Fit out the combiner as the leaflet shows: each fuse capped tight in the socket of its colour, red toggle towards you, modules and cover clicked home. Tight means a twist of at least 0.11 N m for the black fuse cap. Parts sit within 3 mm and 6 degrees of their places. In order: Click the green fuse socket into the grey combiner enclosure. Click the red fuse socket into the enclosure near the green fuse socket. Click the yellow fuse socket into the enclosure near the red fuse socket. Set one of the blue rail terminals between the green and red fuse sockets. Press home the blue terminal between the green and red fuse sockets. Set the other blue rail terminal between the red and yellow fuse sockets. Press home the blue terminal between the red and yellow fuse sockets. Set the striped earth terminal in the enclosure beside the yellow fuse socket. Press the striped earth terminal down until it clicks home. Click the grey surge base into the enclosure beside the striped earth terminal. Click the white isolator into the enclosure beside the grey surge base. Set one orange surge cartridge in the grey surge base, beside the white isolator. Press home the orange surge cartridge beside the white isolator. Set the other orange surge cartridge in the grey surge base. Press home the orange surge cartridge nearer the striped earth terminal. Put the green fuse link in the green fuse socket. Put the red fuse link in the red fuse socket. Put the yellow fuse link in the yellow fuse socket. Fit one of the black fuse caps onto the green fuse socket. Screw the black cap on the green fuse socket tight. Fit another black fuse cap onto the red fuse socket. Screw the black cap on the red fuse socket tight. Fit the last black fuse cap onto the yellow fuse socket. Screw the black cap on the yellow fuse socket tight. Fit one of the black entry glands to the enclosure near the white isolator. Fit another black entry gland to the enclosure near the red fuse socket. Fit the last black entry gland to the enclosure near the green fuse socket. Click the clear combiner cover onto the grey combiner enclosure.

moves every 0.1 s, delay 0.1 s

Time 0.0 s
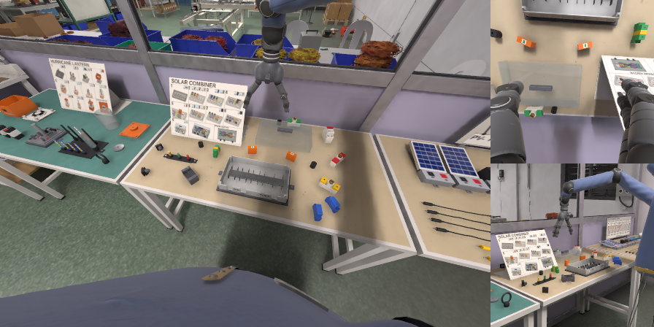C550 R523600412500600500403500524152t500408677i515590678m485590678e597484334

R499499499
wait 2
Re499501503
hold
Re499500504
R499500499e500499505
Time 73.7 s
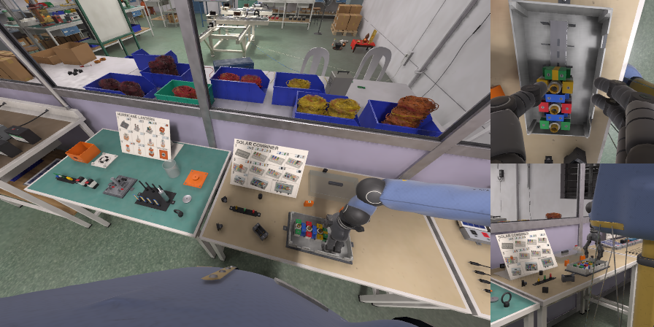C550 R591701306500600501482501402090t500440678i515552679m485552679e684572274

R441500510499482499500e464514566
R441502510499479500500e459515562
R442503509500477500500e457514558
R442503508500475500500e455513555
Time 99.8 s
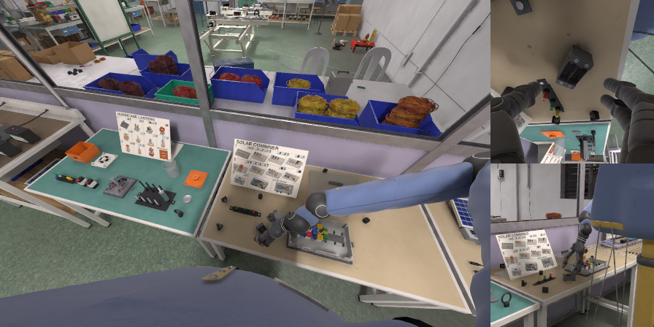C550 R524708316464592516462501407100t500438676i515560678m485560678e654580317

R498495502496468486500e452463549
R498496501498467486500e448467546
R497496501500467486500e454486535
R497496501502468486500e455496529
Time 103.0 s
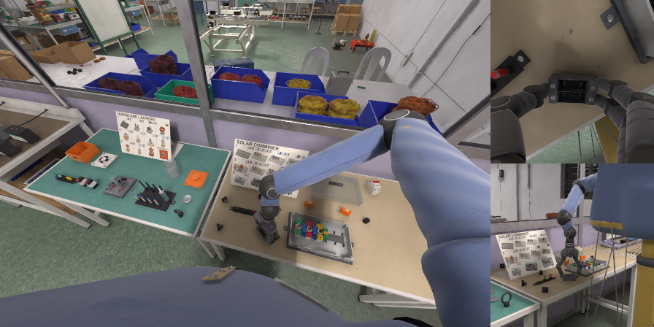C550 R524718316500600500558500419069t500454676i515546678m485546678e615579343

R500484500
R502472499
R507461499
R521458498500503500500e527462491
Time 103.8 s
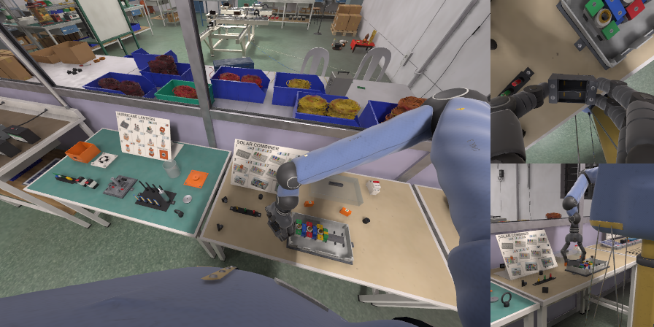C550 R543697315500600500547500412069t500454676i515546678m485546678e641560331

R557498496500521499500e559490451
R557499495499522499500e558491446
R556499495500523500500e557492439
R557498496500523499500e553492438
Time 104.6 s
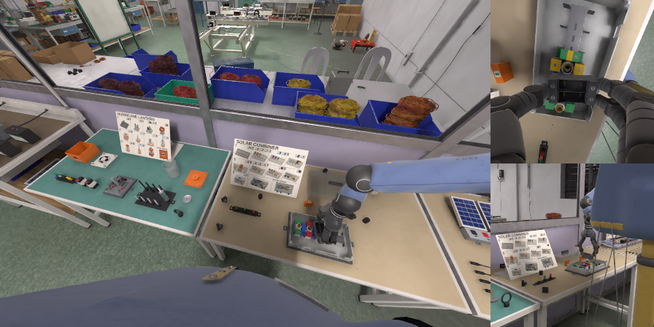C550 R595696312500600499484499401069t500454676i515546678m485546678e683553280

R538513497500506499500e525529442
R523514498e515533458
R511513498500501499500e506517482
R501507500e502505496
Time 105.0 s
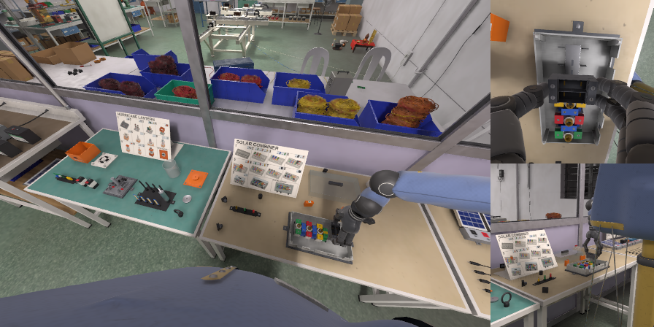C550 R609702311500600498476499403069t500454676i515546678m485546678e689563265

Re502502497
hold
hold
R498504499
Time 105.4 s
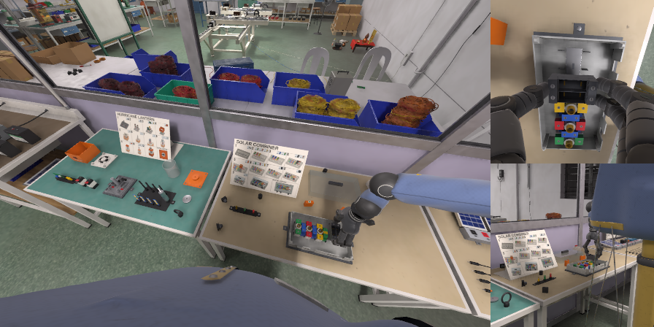C550 R609703311500600499476499403069t500454676i515546678m485546678e690562265

R498511499500500501500
R498516499
R499517499
R499516499e498508502
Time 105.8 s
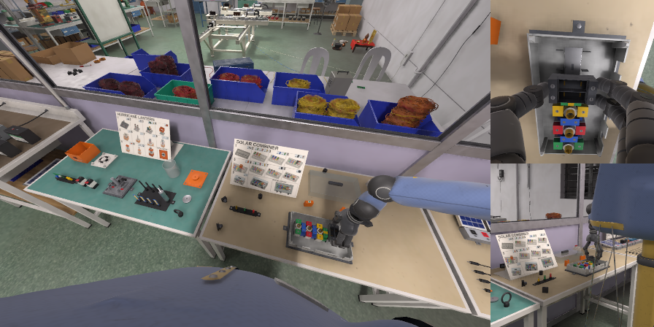C550 R609709311499600498476498403069t500454676i515546678m485546678e689567266

R499514499e499505502
R499511500
R499509499
R499507499
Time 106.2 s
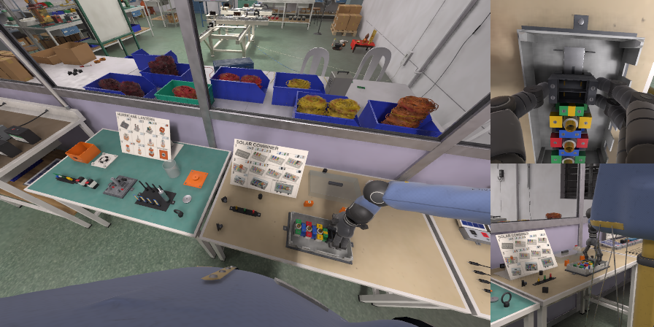C550 R609716311499600498476498403069t500454676i515546678m485546678e688569268

R499508499
R499508499
R499508499
hold
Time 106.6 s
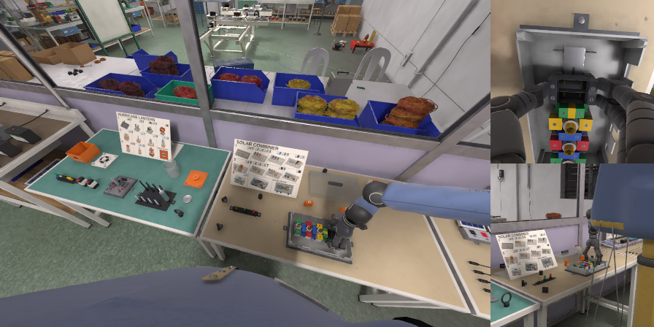C550 R609717312499600499476499403069t500454676i515546678m485546678e688570268

hold
R499503499t500518497i500485498m500485498
R499499499t500499500i500499500m500499500
R499498499t500499500i500501500m500501500
Rt500498500i500502500m500502500
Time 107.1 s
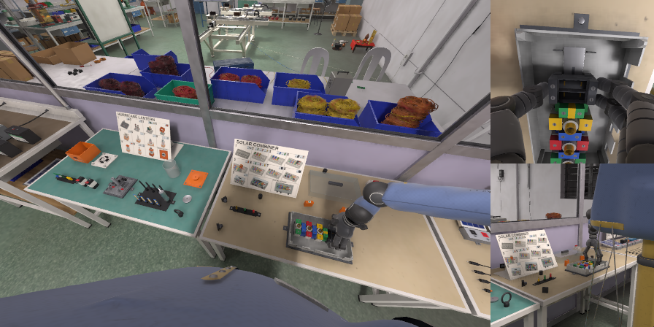C550 R609716311499600499476499403073t500452676i515548678m485548678e688569267

Rt500497500i500503500m500503500
Rt500493500i500506500m500506500
Rt500492500i500506500m500506500
Rt500495500i500503500m500503500
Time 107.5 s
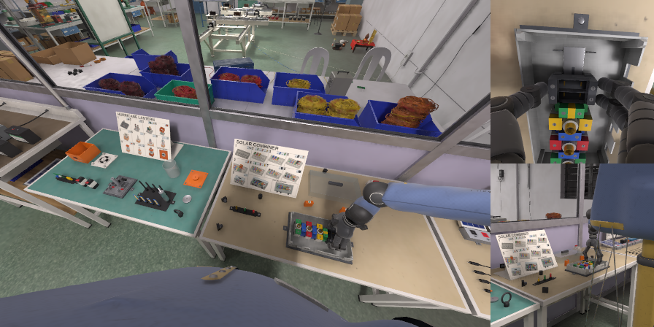C550 R609716311499600499476499403084t500446676i515553678m485553678e688569267

R499498499
R499492499
R500484501500501500500t500496500i500504500m500504500
R507476506500504500500t500493500i500507500m500507500
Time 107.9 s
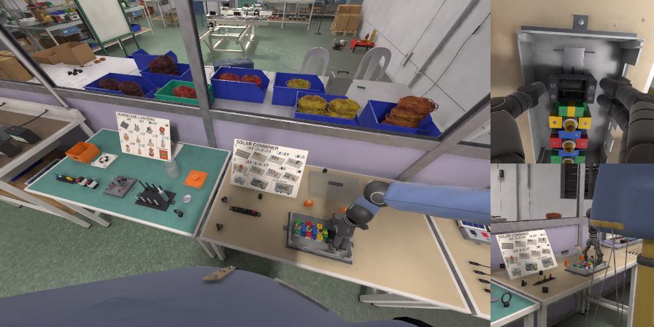C550 R609713311499600499475499403088t500444676i515554678m485554678e689568266

R517473513500509500500
R529480524500520500500e506484486
R538490532500530499500
R539495533500535499500
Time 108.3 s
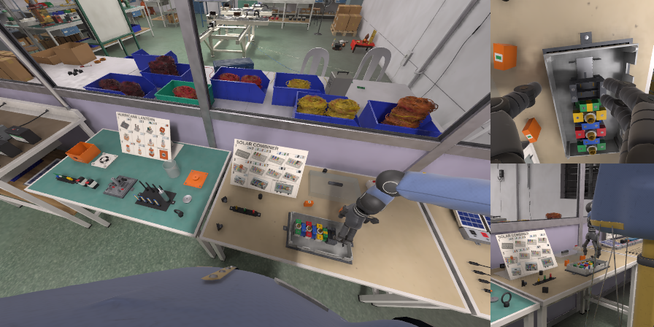C550 R622705322499600499449499414100t500438676i515560678m485560678e691562261

R536496530500537499500
R533495527500537499500e502498496
R531496525500536499500e501500498
R529496524501536499500e500502499
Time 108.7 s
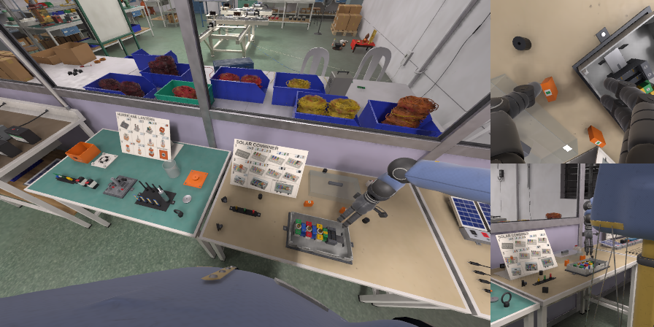C550 R637704334499600499411499455100t500438676i515560678m485560678e691561259

R529496524501536499500e500501500
R528496523500536499500e499503503
R527496523500537499500e498503506
R527496523500537499500
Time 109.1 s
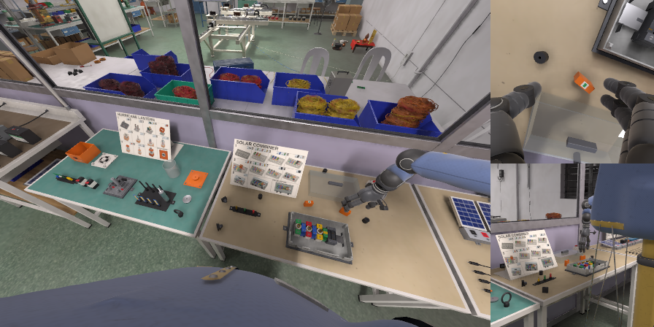C550 R650703345499600500401499511100t500438676i515560678m485560678e691562260

R528495522500536499500
R528495522501536499500
R527496523501536499500e496504511
R528496523500536499500
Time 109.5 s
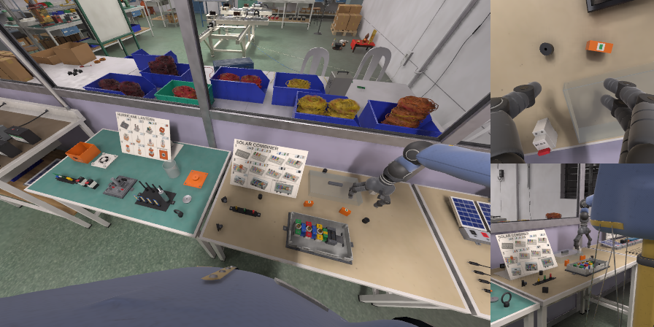C550 R663702355499600500422499562100t500438676i515560678m485560678e690564263

R530495525500536499500
R531495526500536499500
R533495528501536499500
R536495529501536499500e491507522
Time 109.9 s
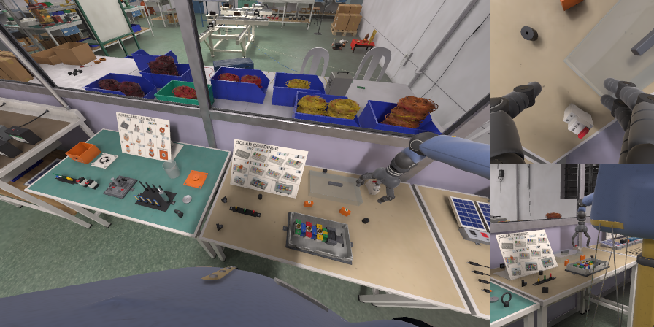C550 R677701367500600500467500594100t500438676i515560678m485560678e687567269

R539495531500534499500e487507529
R537496531500527499500e484510533
R532500527501519499500e484509530
R522504518501510499500e487510524
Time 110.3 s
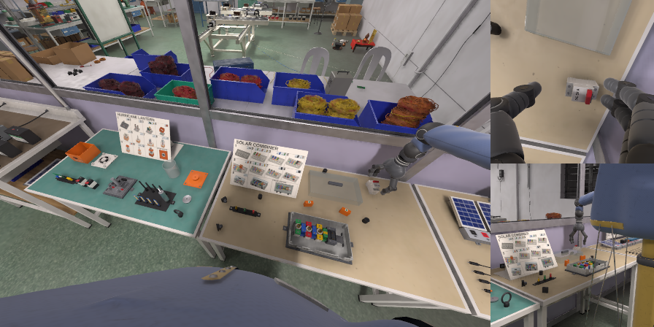C550 R693701380499600500509501600100t500438676i515560678m485560678e681570281

R511506508
R503503502
R500499500
hold
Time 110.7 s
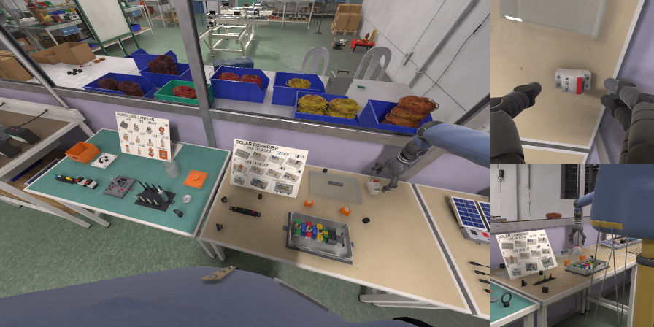C550 R697702383500600500511500599100t500438676i515560678m485560678e679570284

hold
hold
R500505500500499500500t500506500i500496500m500496500
R500513500500498499500i500495500m500495500
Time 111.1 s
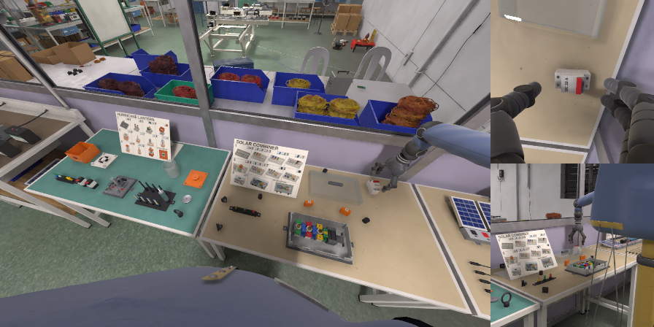C550 R697703383500600500511500599099t500439676i515560678m485560678e679571285

R499520499i500495500m500495500
R499523499t500503500i500498500m500498500
R500521499t500511500i500492500m500492500
R499515499t500498501i500498500m500498500
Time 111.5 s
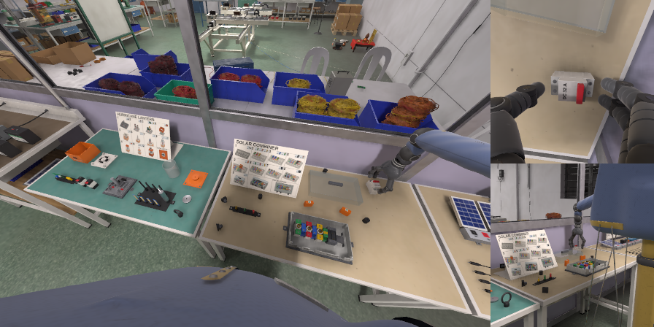C550 R697713383500600500509500600086t500446676i515555678m485555678e677577287

R498507499t500498500i500500501
R498501499t500495500i500503500m500503500
Rm500502500
Rt500504500i500496499m500495500
Rt500512500i500488500m500488500
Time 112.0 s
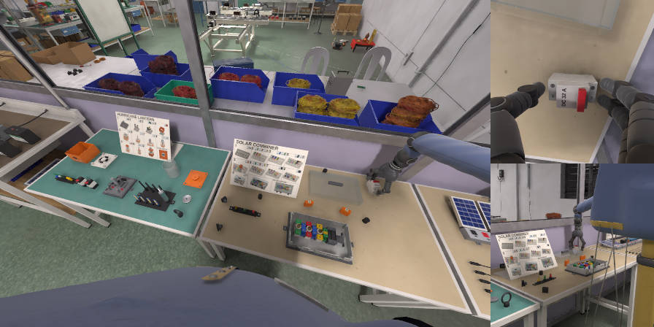C550 R697716383501600500509500600088t500444676i515554678m485554678e676578288

Rt500512500i500488500m500488500
Rt500506500i500495500m500495500
Rt500508499i500495499m500494499
Rt500522496i500485498m500484498
Rt500534491i500475495m500474495
Rt500534491i500475495
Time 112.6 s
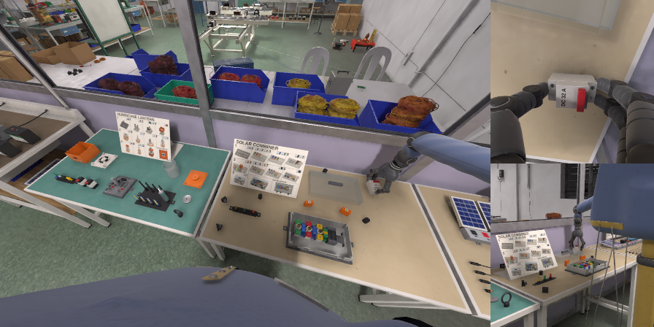C550 R697716383501600500509500600070t500454676i515546678m485546678e676578288

Rt500536490i500471494m500470494
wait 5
R498496499
hold
hold
hold
R499491499
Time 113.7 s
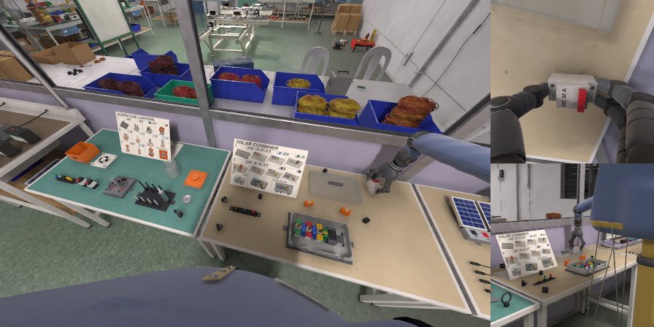C550 R697716383501600500509500600069t500454676i515546678m485546678e676578287

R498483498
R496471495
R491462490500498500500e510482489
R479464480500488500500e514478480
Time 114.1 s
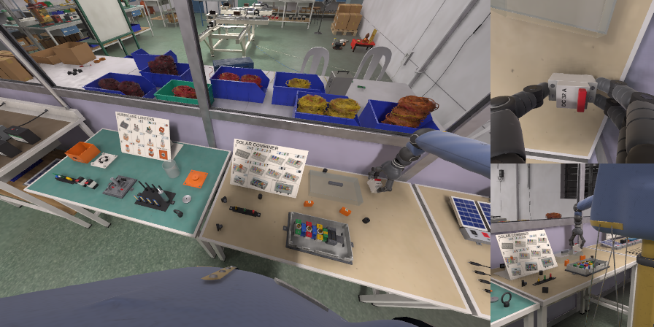C550 R696707382501600500509500600069t500454676i515546678m485546678e680572282

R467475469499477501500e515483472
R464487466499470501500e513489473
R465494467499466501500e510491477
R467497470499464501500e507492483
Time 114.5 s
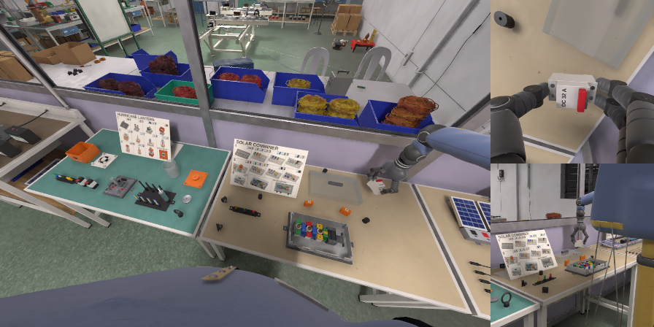C550 R683698370501600501473500596046t500467674i515536677m485535677e687564269

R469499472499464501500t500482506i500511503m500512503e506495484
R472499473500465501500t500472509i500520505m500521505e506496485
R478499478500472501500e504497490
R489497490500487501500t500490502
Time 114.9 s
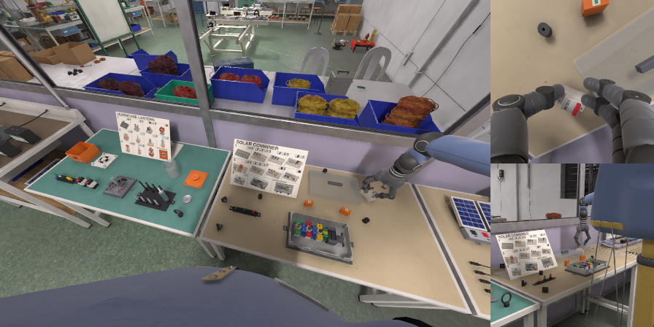C550 R671698358500600501427500569048t500464676i515535677m485535677e690561261

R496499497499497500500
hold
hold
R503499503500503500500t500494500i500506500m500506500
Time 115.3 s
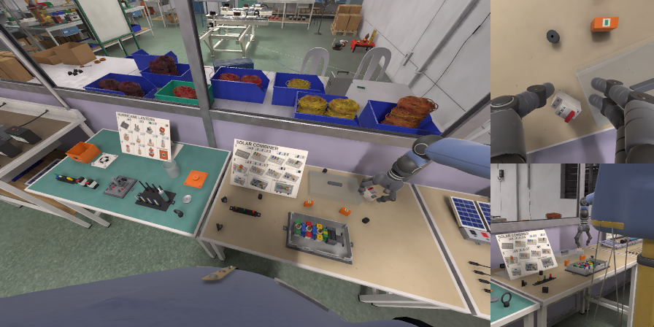C550 R669698357500600500423500564058t500459677i515539678m485539678e690561262

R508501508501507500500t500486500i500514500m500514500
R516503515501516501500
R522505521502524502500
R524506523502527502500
